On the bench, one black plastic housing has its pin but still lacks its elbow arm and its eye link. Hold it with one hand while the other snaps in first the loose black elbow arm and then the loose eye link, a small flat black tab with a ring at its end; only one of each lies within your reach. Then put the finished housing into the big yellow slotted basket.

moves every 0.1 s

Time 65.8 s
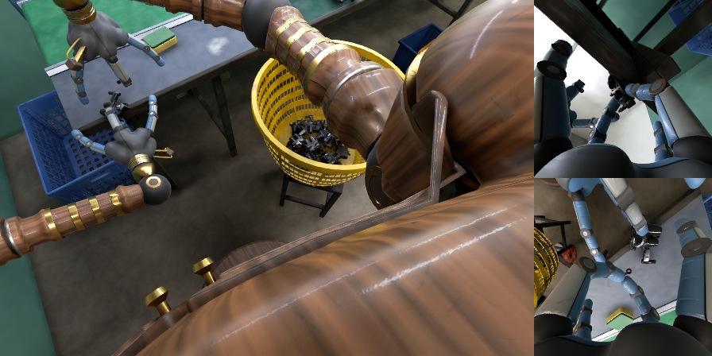C566 R396637386498600499441500581000t500491663i615500677m500510663r384500677e500587378 L387655369444500583500600500018t500519677i616500677m500482678r384500677e352613251

R485515482499525501500
R492526489499514501500
R498530496
R502527500
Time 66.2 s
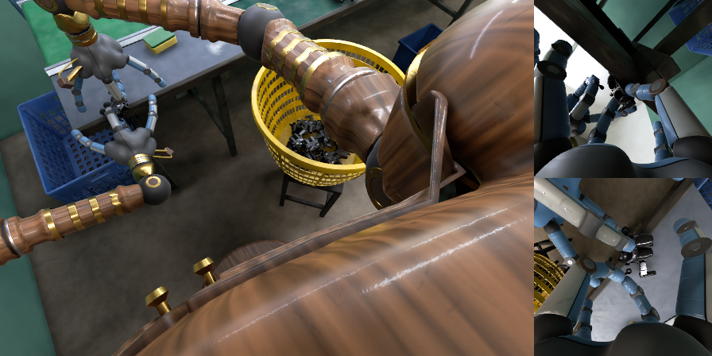C566 R392648382497600498456501590000t500491663i615500677m500510663r384500677e497593375 L387654369444500583500600500018t500519677i616500677m500482678r384500677e352613251

R502518501
R501508499
R501502499
hold
hold
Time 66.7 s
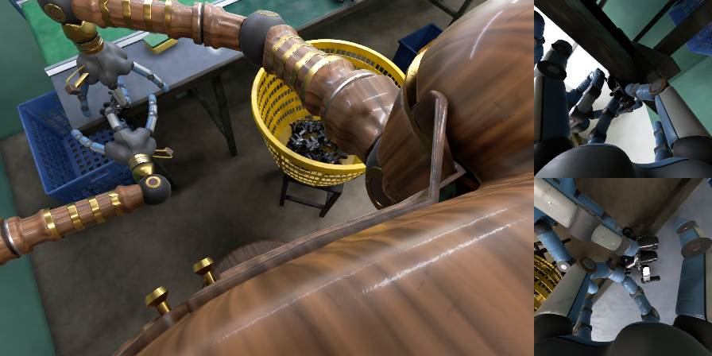C566 R393652382497600498456500590000t500491663i615500677m500510663r384500677e498596374 L387654369444500583500600500018t500519677i616500677m500482678r384500677e352613251

hold
R501500500
R502502500
R502504500e497498500
R501504499
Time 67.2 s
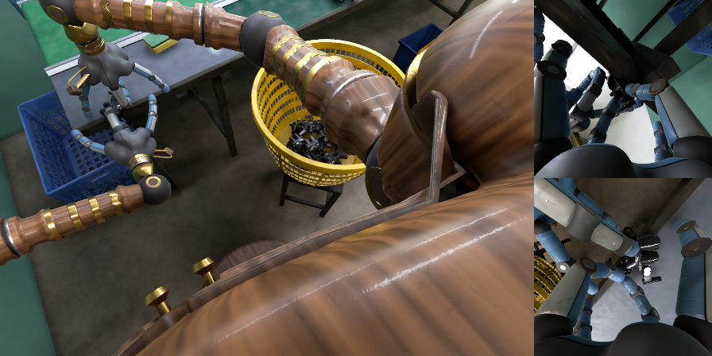C566 R393653383497600498456500590000t500491663i615500677m500510663r384500677e498596374 L387654369444500583500600500018t500519677i616500677m500482678r384500677e352613251

R501503499
R501504499500500500500
hold
hold
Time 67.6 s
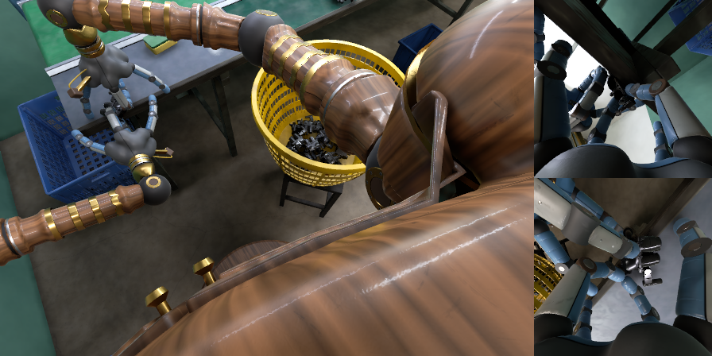C566 R393654382499600499456500590000t500491663i615500677m500510663r383501677e497595374 L386655369444500583500600500018t500519677i616500677m500482678r384500677e352613251

hold
R501501500500501501500
R501501500500501500500
R501501499500500500500
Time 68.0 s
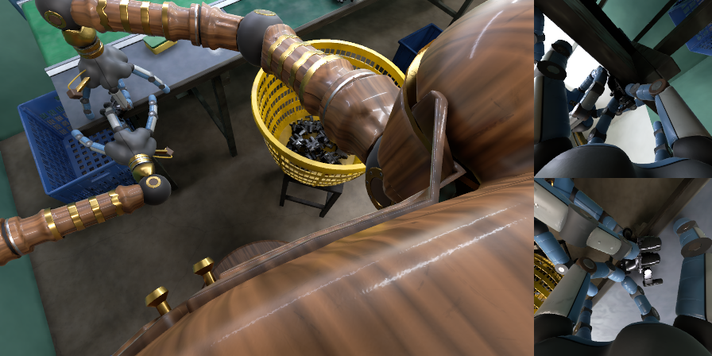C566 R393655382500600500456500590000t500491663i615500677m500510663r383501677e496595374 L386655369444500583500600500018t500519677i616500677m500482678r384500677e352613251

R501500499500500500500
R501500499500500500500
hold
hold
Rt500502498m500497498
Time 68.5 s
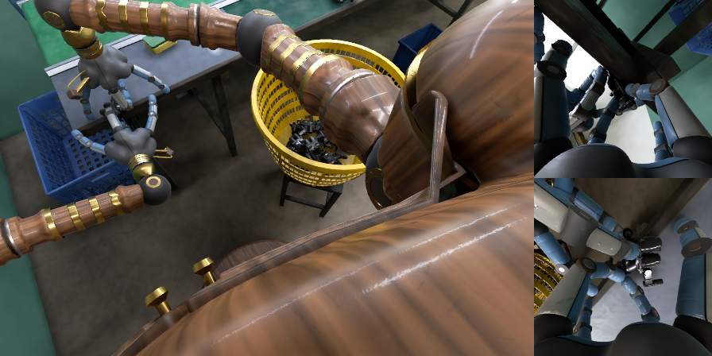C566 R393655382500600500456500590000t500491663i616500677m500510663r383501677e496595374 L386655369444500583500600500018t500519677i616500677m500482678r384500677e352613251

Rt500499500m500499500r501500500
Rm500501500r501500500
Rt500498500m500502500r500500501
Rt500497500m500504500r500500501
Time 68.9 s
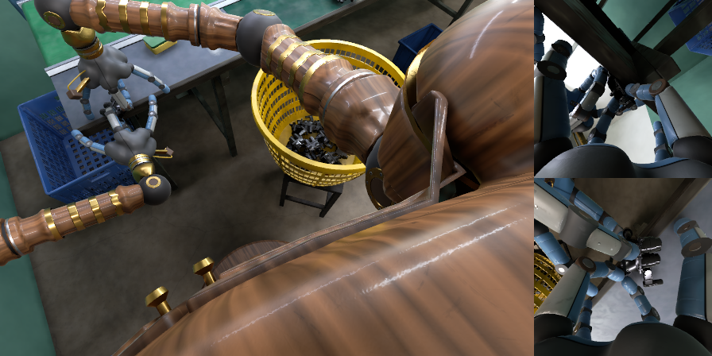C566 R393655382500600500456500590002t500489663i616500677m500511663r383501677e496595374 L386655369444500583500600500018t500519677i616500677m500482678r384500677e352613251

Rt500497500m500504500
Rt500495500i507500497m500506500r489500494
R501500500i516500492m500504500r485499491
Ri528500482r476499484
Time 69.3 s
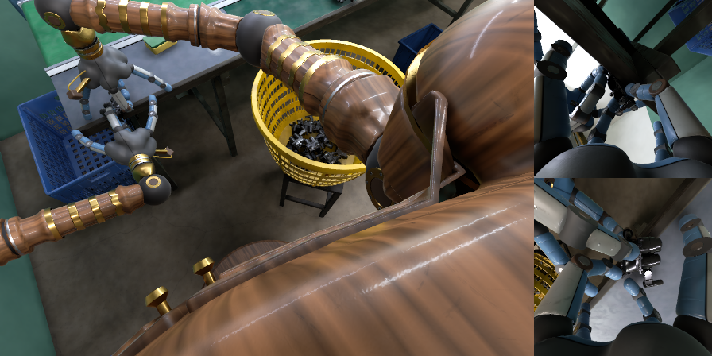C566 R393655382500600500456500590012t500484663i626500672m500516663r372500671e496595374 L387655369444500583500600500018t500519677i616500677m500482678r384500677e352613251

Ri520500487r480500486
R501495500i515500489
R502489501
R503482501i503500497r498500498
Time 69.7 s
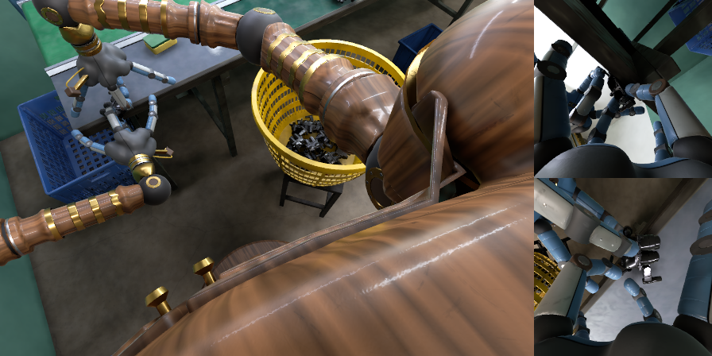C566 R393652383500600500456500590013t500484663i645500658m500516663r356500660e496594374 L387655369444500583500600500018t500519677i616500677m500482678r384500677e352613251

R503476502i501500499
R502474502500497500500i501500499r497500497
R500477502500492500500i504500496
R498483502500488500500
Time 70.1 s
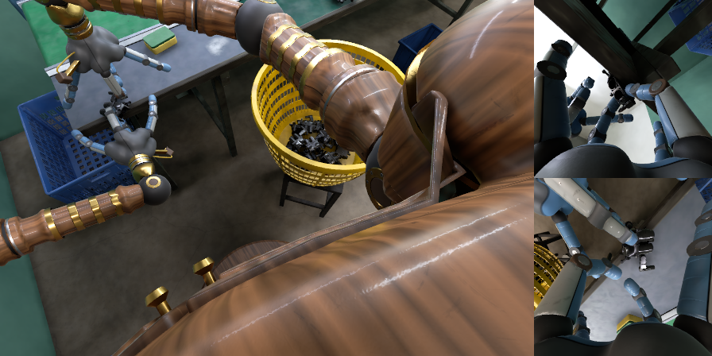C566 R393642384500600500449500586013t500484663i644500660m500516663r357500660e496590375 L386655369444500583500600500018t500519677i616500677m500482678r384500677e352613251

R498489502500486499500i503500497r496500496e493487500
R497492502500484499500i504500496e493489499
R496493502500484500500i503500497e493491499
R497494501500485500500i504500496e494492499
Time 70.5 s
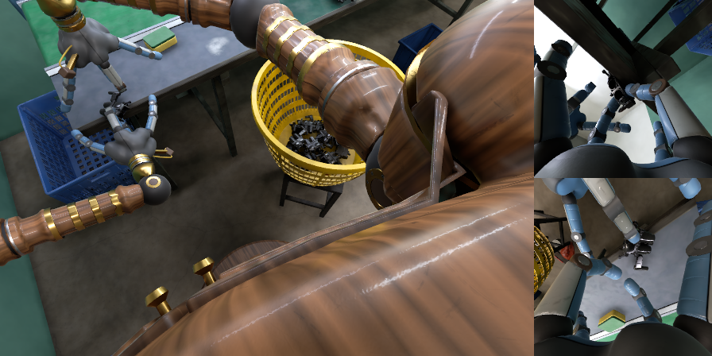C566 R391639385501600500430500572013t500484663i643500660m500516663r357500660e494585376 L387654369444500583500600500018t500519677i616500677m500482678r384500677e352613251

R498494501500487500500
R498496501500490500500
R499497500500492500500
R500497500500495500500
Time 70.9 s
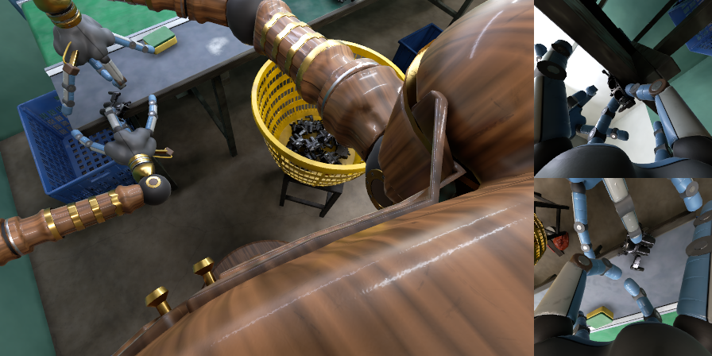C566 R390637385501600500420501560013t500484663i643500660m500516663r357500660e493583375 L387655369444500583500600500018t500519677i616500677m500482678r384500677e352613251

hold
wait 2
Rt500503501i499500500m500500502r501500501
Rt500514503i476501517m500500508r524501517
Rt500531501i438503530m500508520r564502530
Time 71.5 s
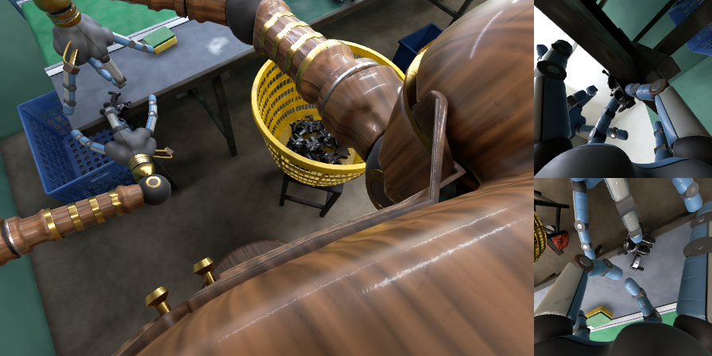C566 R390637385501600500420501560010t500488665i636500666m500517666r361500664e493582375 L387655369444500583500600500018t500519677i616500677m500482678r384500677e352613251

Rt500540495i416505526m500510521r595503528
Rt500531492i421504515m499518517r586502515
Rt500518492i452503504m499505506r556501502
Rt500506497i478501499m500497500
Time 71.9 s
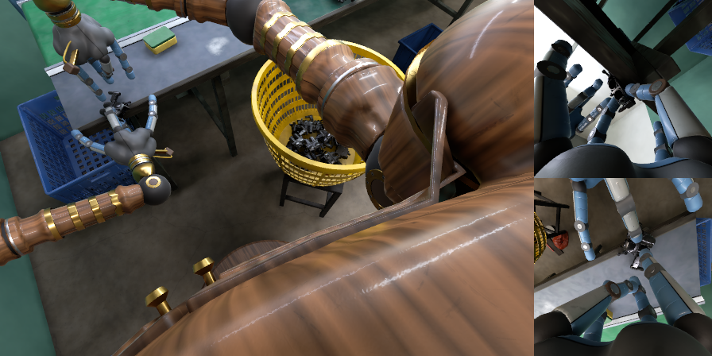C566 R390637385501600500420501560000t500526661i546505692m499535690r456503692e493582375 L387655369444500583500600500018t500519677i616500677m500482678r384500677e352613251

Rt500500501i497500499m500492497r510500497
Rt500494505i488498491m500490489r512499490
Rt500488509i487496472m501494470r507498470
Rt500479515i490496450m501498452r503497452
